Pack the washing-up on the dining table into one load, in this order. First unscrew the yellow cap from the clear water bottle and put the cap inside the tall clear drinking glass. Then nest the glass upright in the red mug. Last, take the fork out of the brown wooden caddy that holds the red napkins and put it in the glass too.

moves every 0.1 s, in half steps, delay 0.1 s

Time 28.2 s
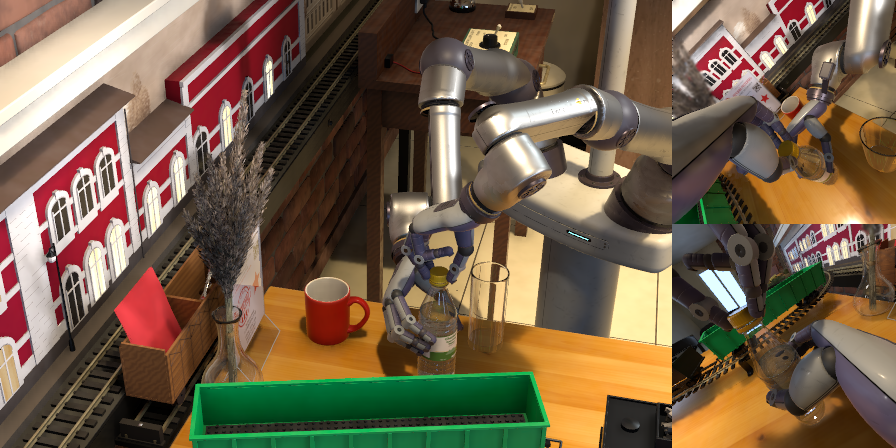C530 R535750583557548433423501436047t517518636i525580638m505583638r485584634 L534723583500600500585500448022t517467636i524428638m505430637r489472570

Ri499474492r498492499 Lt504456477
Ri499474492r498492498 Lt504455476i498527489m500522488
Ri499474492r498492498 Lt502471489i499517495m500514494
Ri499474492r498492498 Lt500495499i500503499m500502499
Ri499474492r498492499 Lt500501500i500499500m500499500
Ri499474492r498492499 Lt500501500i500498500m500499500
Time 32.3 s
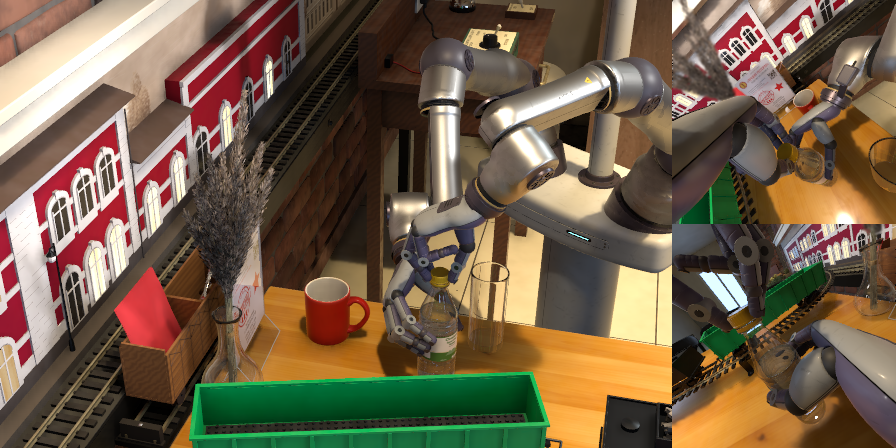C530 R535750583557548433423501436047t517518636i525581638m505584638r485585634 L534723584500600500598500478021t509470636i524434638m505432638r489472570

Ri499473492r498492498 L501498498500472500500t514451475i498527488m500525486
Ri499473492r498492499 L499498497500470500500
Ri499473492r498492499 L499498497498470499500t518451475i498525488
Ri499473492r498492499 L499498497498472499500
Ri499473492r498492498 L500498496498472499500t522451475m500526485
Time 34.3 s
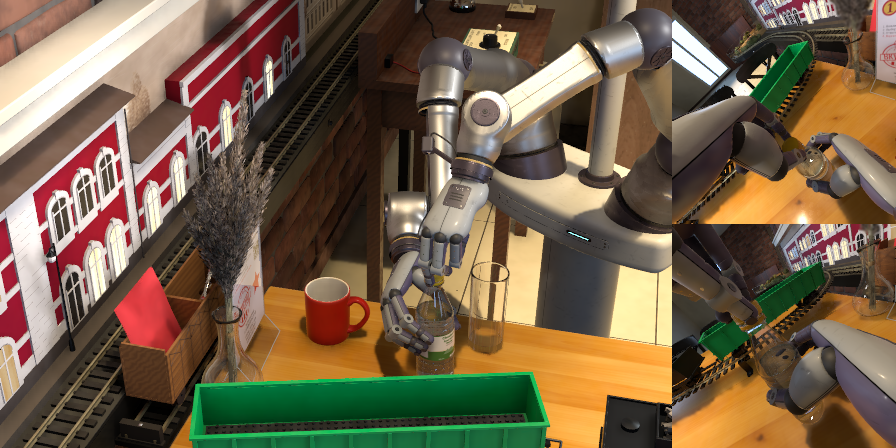C530 R534750584557548433423502436047t518520636i525582638m506585638r485585634 L534722583500600500526500597010t534466635i524428639m506452627r489472570

R508508501501500503500i499471491m500484495r498492498 L497502501501420498500
Ri499471491r498492498 L497502501501420498500t494457479
Rt501547482i499470491r497492499 L497502503501422498500t494457478m500500501
Ri499469491r497492499 L497502501501428498500t493457478
Rt500547482i499469491m500483495r497492499 L497504501503440499500
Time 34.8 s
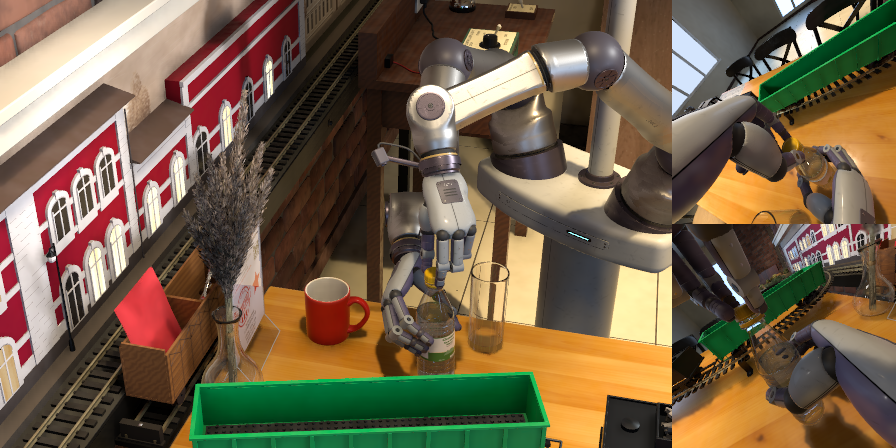C530 R534750583557548433423502436047t519520636i525583638m505585638r485585633 L534722583500600499462501593011t531467635i524428639m506452627r489472570

Ri499469491r498492499 L499504502503458499500t493457478
Ri499469491r498492499 L499504502503480499500t492457478
Rt499547482i499469491r498492499
Ri499469491r498492499 Lt491457478m500501500
Ri499469491r498492499
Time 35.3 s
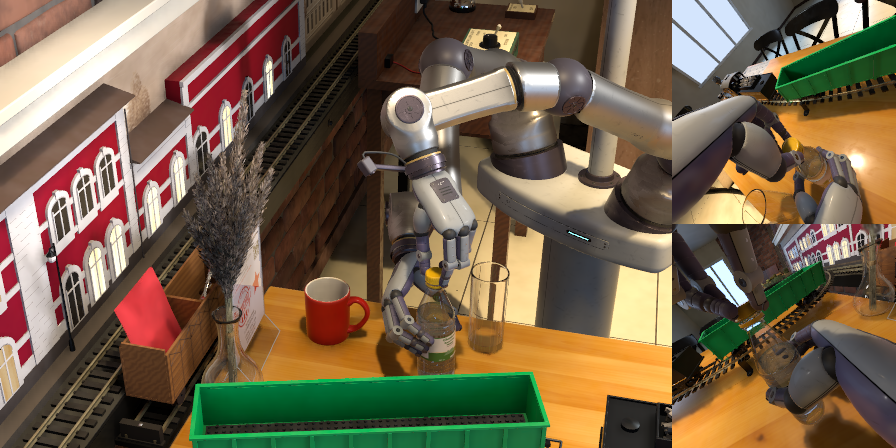C530 R535750583557548433423502436047t519520636i525583638m505585638r485585633 L534722583500600499445501584011t529467636i524427639m506452627r489472570

Ri499469491r498492499 L500500500500500500500t490457478
Ri499469491r498492499
Rt498547482i499469491r498492499 Lt493457479
Ri499469491r498492499
Ri499469491r498492499 Lt496471489i498526491
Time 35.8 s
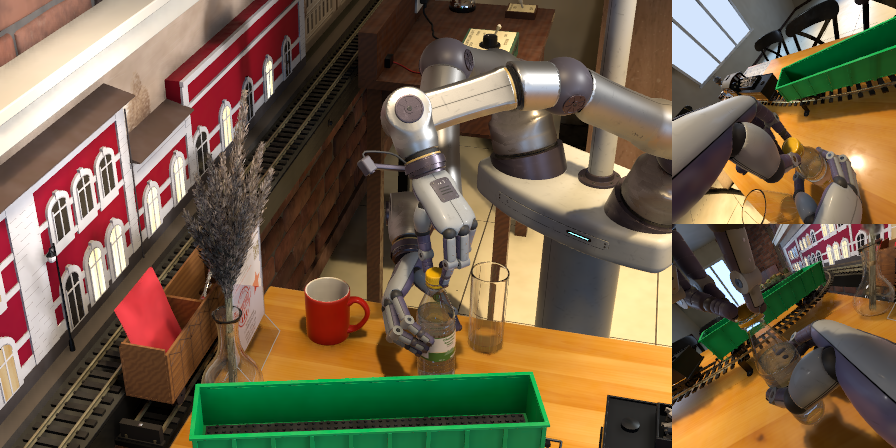C530 R535750583557548433423502436047t519520636i525583638m505585638r485585633 L534722583500600499445501583011t524467636i524427639m505451628r489472570

Ri499469491r498492499 L498504499t499493498i500506499m500501500
Ri499469491r498492499 L499506497503500499500t501500500i500499500m500499500
Ri499469491r498492499 Lt500501500i500498500m500498501
Rt497547482i499469491r498492499 Lt499500499i500498500m500496501
Ri499469491r498492499 Lt499501499i500498499m500495501
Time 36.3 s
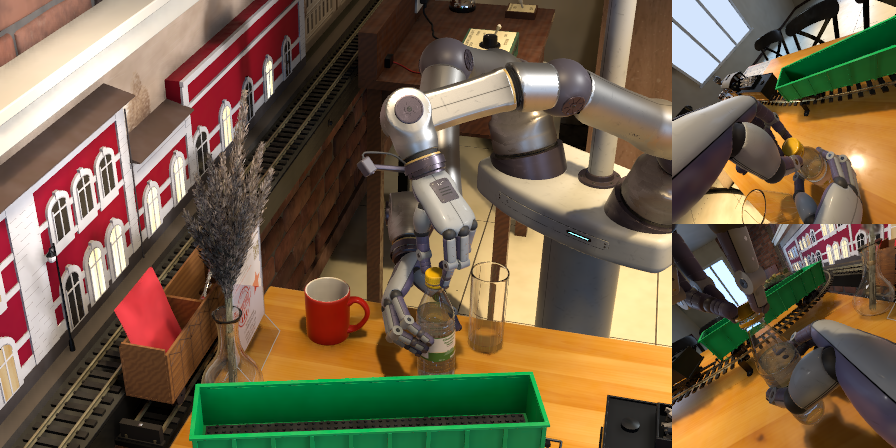C530 R535750583557548433423502436047t519520636i525583638m506585638r485585634 L534722583500600499445501583016t525470636i525424640m505452627r489472570

Ri499469491r498492499 Lt497504499i500496499m500484505r500500505
Ri499469491r498492499 L500504500502500501500t494510501i501493499m500470510r500499510
Ri499469491r498492499 Lt494512501i501490499m500458511r500499510
Rt497547482i499469491r498492499 Lt495508501i501494499m500458508r500498510
Ri499471492r498492499 L500502500m500481502r500498508
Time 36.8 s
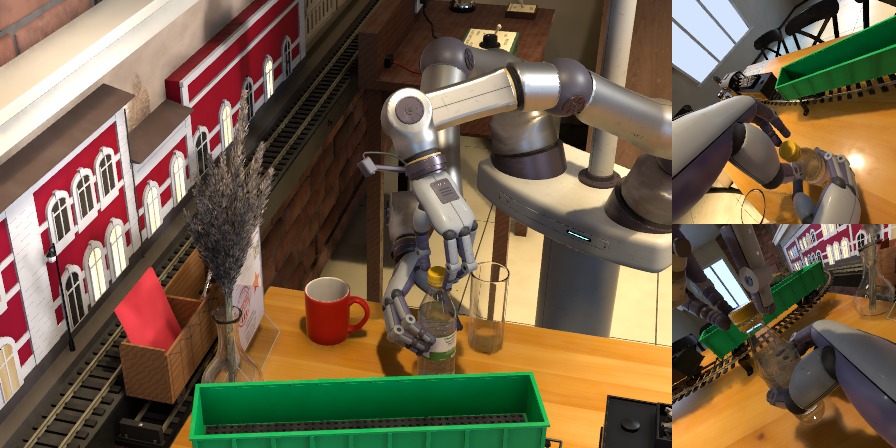C530 R535750584557548433423501436047t517519637i525582638m505584638r485585634 L534723583500600500445500583052t519481637i526415638m505411637r489471581

Ri499472492r498492499 Lm500502501r500498506
Ri499473492r498492499 Lt499500500i500501500m500510500r500499504
Ri499473492r498492499 Lm500509500
Ri499473492r498492499 L498500499500508500500m500504500
Ri499473492r498492499 L498500499500534500500
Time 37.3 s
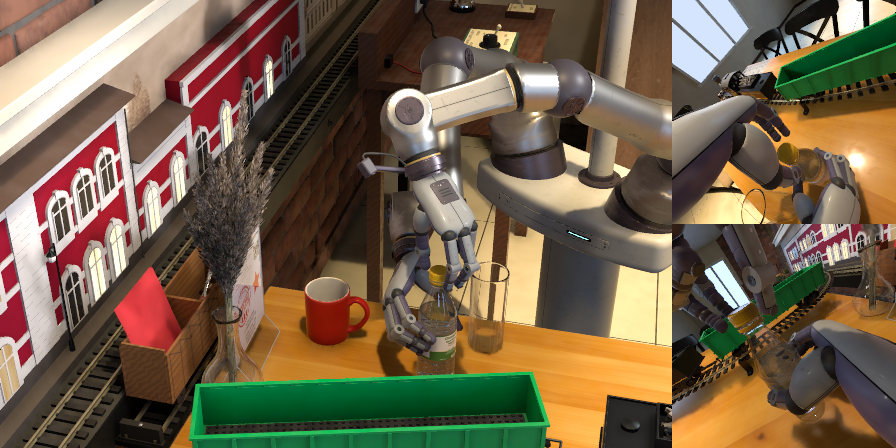C530 R535750584556548433423501436047t516519637i525581638m506584638r485585634 L534723583500600500447500585051t517482637i526415638m505415638r489470588

Ri499473492r498492499 L500500500500556500500
Ri499473492r498492499 L502498501500570500500
Ri499473492r498492499 L502498501500582500500
Ri499473492r498492499 L502498501500592500500
Ri499473492r498492499 L502500501500594500500
